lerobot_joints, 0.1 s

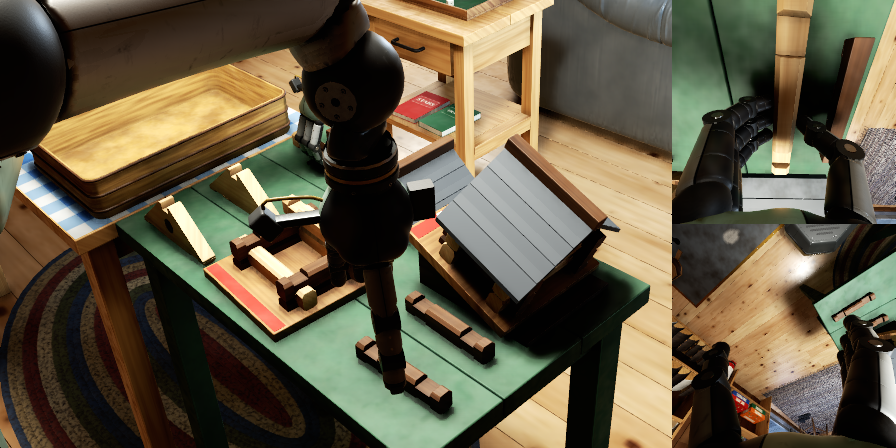R joints 137 51 -132 118 -75 23 59, 466 -302 1161, 0 0 -100, 0 100 0, 126, tips 0 -75 145, 23 74 147, 0 74 147, -23 74 147. L joints 76 51 -121 49 -52 18 -57, 528 580 830, -1 1 -100, 89 45 -1, 25, tips 0 23 144, 23 -20 147, 0 -20 147, -23 -20 146. Torso joints 851. Base. Camera 385 -899 1680, 8 82 -57, 98 -16 -10
{"right_j1.pos": 136.5, "right_j2.pos": 51.1, "right_j3.pos": -131.5, "right_j4.pos": 117.7, "right_j5.pos": -74.7, "right_j6.pos": 22.7, "right_j7.pos": 59.3, "right_grip.pos": 100, "right_thumb_x.pos": 0.0, "right_thumb_y.pos": -75.3, "right_thumb_z.pos": 145.1, "right_index_x.pos": 23.0, "right_index_y.pos": 73.6, "right_index_z.pos": 146.7, "right_middle_x.pos": 0.0, "right_middle_y.pos": 73.6, "right_middle_z.pos": 146.7, "right_ring_x.pos": -23.0, "right_ring_y.pos": 73.6, "right_ring_z.pos": 146.7, "left_j1.pos": 76.5, "left_j2.pos": 51.4, "left_j3.pos": -120.9, "left_j4.pos": 48.9, "left_j5.pos": -52.1, "left_j6.pos": 18.1, "left_j7.pos": -56.9, "left_grip.pos": 20, "left_thumb_x.pos": 0.0, "left_thumb_y.pos": 22.9, "left_thumb_z.pos": 144.4, "left_index_x.pos": 23.0, "left_index_y.pos": -20.2, "left_index_z.pos": 146.7, "left_middle_x.pos": 0.0, "left_middle_y.pos": -20.1, "left_middle_z.pos": 146.8, "left_ring_x.pos": -23.0, "left_ring_y.pos": -20.3, "left_ring_z.pos": 146.4, "t1.pos": 850.6, "forward.pos": 0.0, "left.pos": 0.0, "turn_left.pos": 0.0}

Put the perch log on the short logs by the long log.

{"right_j1.pos": 136.5, "right_j2.pos": 51.1, "right_j3.pos": -131.5, "right_j4.pos": 117.7, "right_j5.pos": -74.7, "right_j6.pos": 22.7, "right_j7.pos": 59.3, "right_grip.pos": 100, "right_thumb_x.pos": 0.0, "right_thumb_y.pos": -75.3, "right_thumb_z.pos": 145.1, "right_index_x.pos": 23.0, "right_index_y.pos": 73.6, "right_index_z.pos": 146.8, "right_middle_x.pos": 0.0, "right_middle_y.pos": 73.6, "right_middle_z.pos": 146.8, "right_ring_x.pos": -23.0, "right_ring_y.pos": 73.6, "right_ring_z.pos": 146.8, "left_j1.pos": 76.5, "left_j2.pos": 51.4, "left_j3.pos": -120.8, "left_j4.pos": 48.8, "left_j5.pos": -52.1, "left_j6.pos": 18.1, "left_j7.pos": -56.9, "left_grip.pos": 7, "left_thumb_x.pos": 0.0, "left_thumb_y.pos": 17.8, "left_thumb_z.pos": 143.5, "left_index_x.pos": 23.0, "left_index_y.pos": -16.4, "left_index_z.pos": 146.3, "left_middle_x.pos": 0.0, "left_middle_y.pos": -16.4, "left_middle_z.pos": 146.4, "left_ring_x.pos": -23.0, "left_ring_y.pos": -16.8, "left_ring_z.pos": 146.0, "t1.pos": 850.6, "forward.pos": 0.1, "left.pos": 0.0, "turn_left.pos": 0.0}
